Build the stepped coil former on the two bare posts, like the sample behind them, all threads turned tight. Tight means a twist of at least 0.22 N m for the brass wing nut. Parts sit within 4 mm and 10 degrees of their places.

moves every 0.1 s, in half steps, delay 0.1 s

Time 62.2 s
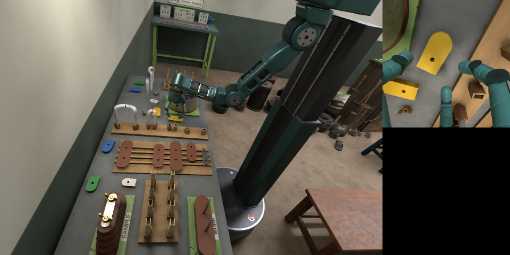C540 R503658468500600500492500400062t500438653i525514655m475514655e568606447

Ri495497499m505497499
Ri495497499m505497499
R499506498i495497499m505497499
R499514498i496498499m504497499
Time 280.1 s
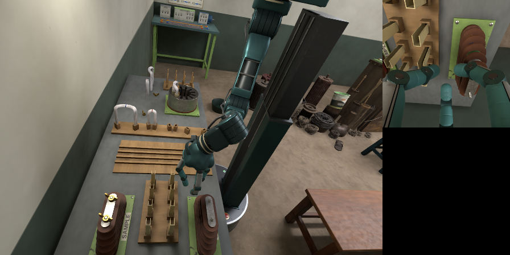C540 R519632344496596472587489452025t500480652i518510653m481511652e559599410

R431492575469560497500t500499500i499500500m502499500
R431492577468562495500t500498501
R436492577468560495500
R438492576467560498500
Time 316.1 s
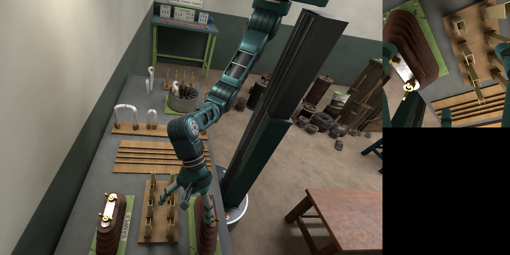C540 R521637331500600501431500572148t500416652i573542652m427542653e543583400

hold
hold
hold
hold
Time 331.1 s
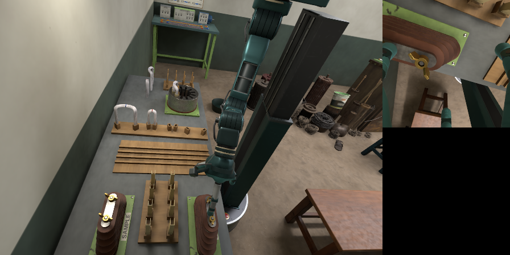C540 R541639343500600500509500600148t500415652i573542652m427542653e564606419

R523500497
R527500498
R531500496
R535500495t500501501
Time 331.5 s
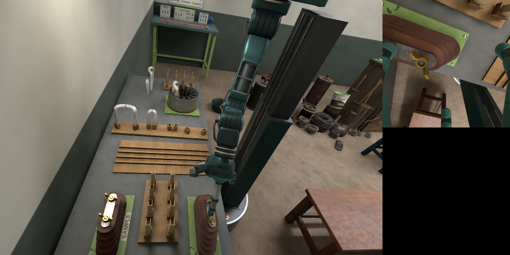C540 R542639343499600500511500599148t500415652i573542652m427542653e564606419

R539500495
R545500495t500501500
R549500494
R553500492501482497500
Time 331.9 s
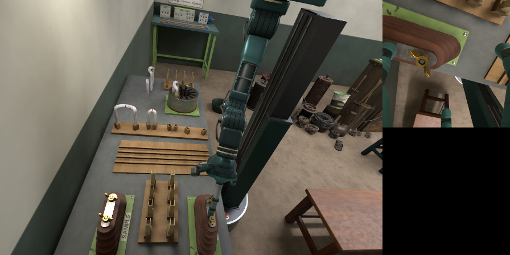C540 R542639343498600500515500599148t500415652i573542652m427542653e566606419

hold
hold
R549498494t500502501
hold
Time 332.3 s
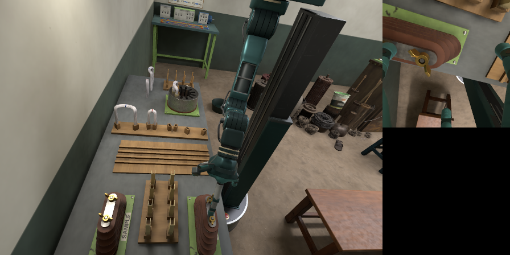C540 R543639343498600500518500598148t500415652i573542652m427542653e566606419

hold
R525498497
R502496499
R489496500
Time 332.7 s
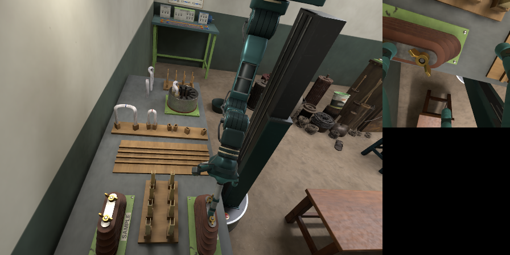C540 R542638343499600500516500599148t500416652i573542652m427542653e565606419

R481492501
R484472502
R487450501497486499500
R482448498500470500500t500499500
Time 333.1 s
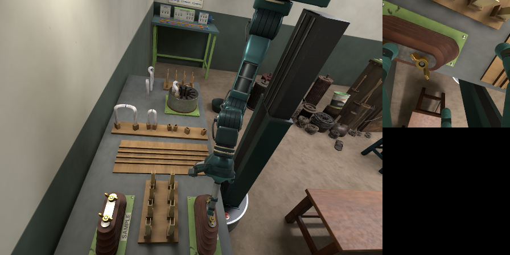C540 R540634343500600500508500600148t500417653i573542652m427542653e562604416

R474460495500450500500
R470476490500438500500t500499499
R468488489500436500500
R468496489500438500500
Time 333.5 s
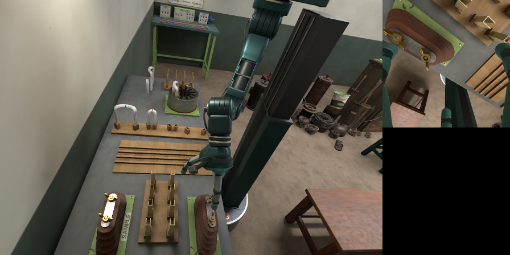C540 R534627342500600500471500596148t500416653i573542652m427542653e554598411

R468500489500438500500
R468504489500438500500
R468508489500438500500
R470520490500438500500
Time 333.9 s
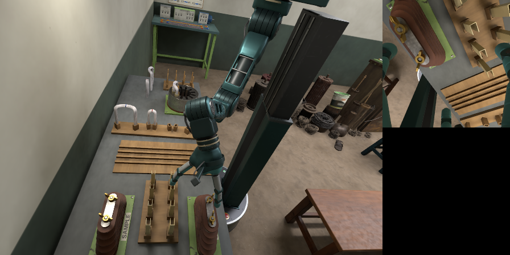C540 R527627340500600500432500573148t500416652i573542652m427542653e546590405

R473532491500442500500
R483540496500464500500
R493542498500486500500
R499530503
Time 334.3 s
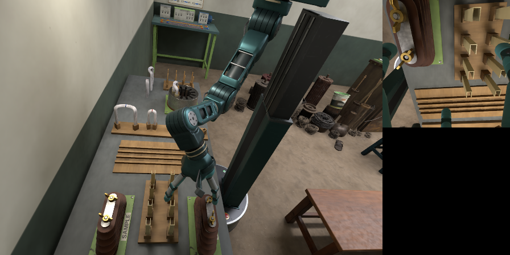C540 R522635338500600500411500546148t500416652i573542652m427542653e542584402

R501510502
hold
hold
R488500498
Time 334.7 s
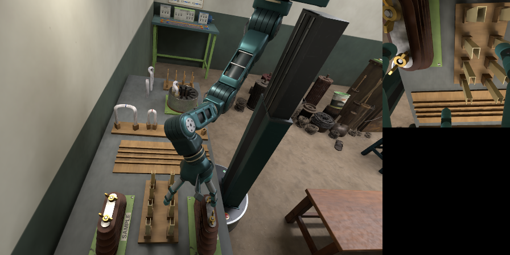C540 R523637338500600500411500546148t500416652i573542652m427542653e542585402

R475500497
R467498504498500501500
R469500514
R475500529t500502501
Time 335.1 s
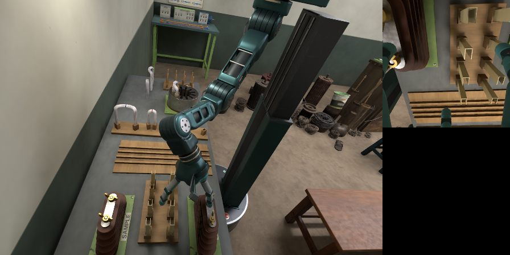C540 R518637338500600500411500546148t500414651i573542652m427542653e539582402

R487500537t500503502
R503500540
R517500536t500504502
R531502524
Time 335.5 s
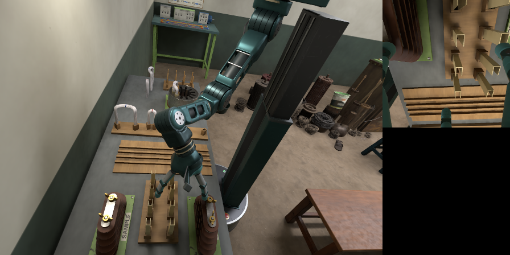C540 R516637346499600499411500546148t500415653i573542652m427542653e540589408

R539502512
R539500495
R534500482t500497499
R524500469t500496498
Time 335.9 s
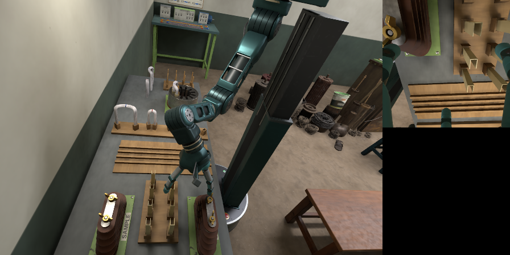C540 R523637347499600499411500546148t500420654i573542652m427542653e545592409

R513500463t500495498
R497498460t500494498
R483498464t500494498
R471500475t500496498
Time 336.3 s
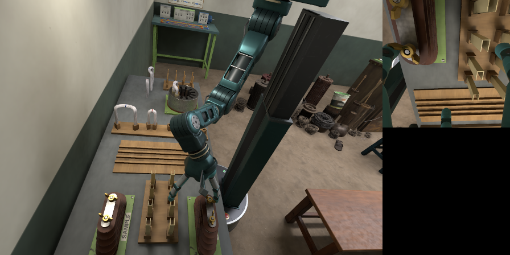C540 R525637340500600500411500545148t500416653i573542652m427542653e543586403

R461500489
R458500504
R464500517t500502501
R476502531t500504502
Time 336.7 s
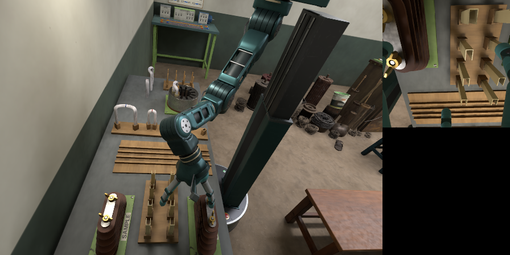C540 R518637338500600500411500545148t500411650i573542652m427542653e539582402

R487500537t500506502
R503502540t500507503
R517502536t500506502
R532502526t500505502
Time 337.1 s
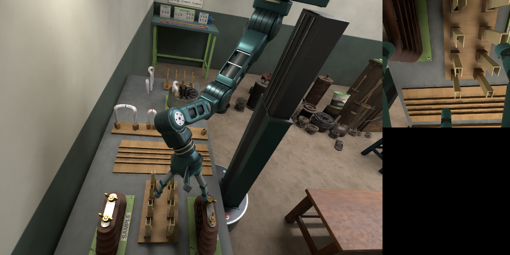C540 R516637345499600499411500546148t500415652i573542652m427542653e540589408

R539500512t500502501
R541500495t500499500
R536500482t500497499
R525500471t500495498
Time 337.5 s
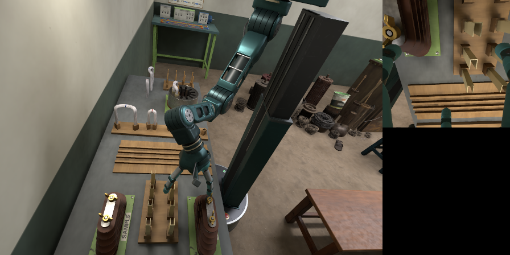C540 R523638347499600499411500546148t500421654i573542652m427542653e545592409

R511500463t500494498
R497500460t500493498
R483500464t500494498
R470498473t500495498
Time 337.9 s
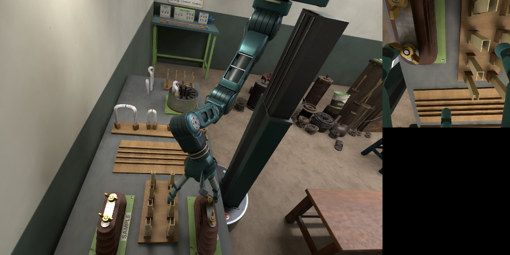C540 R525638340500600500411500545148t500416653i573542652m427542653e543587403

R461500488t500498499
R459500505
R464500518t500502501
R475500529t500504502
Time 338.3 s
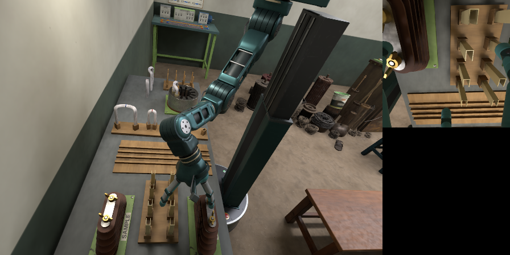C540 R518638338500600500411500545148t500410650i573542652m427542653e539582402

R487500537t500506502
R503502540t500507502
R518502536t500506502
R532502526t500504502
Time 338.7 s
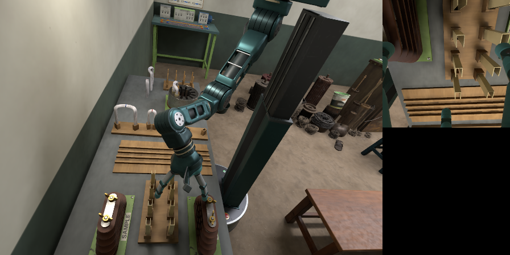C540 R516638345499600499411500546148t500415652i573542652m427542653e540589408

R539500512t500502501
R540500497
R536500482t500497499
R524500469t500495498
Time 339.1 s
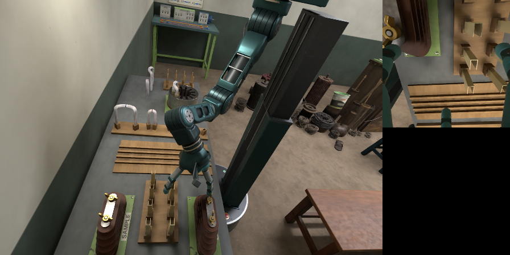C540 R523638347499600499411500546148t500421654i573542652m427542653e545593409

R514500464t500494498
R500500468t500494498
R491500478t500494498
R490498487t500495498
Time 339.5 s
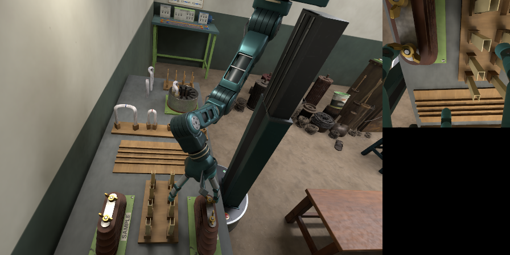C540 R525638341500600500411500545148t500417653i573542652m427542653e544588404

hold
hold
hold
R491500493t500501500
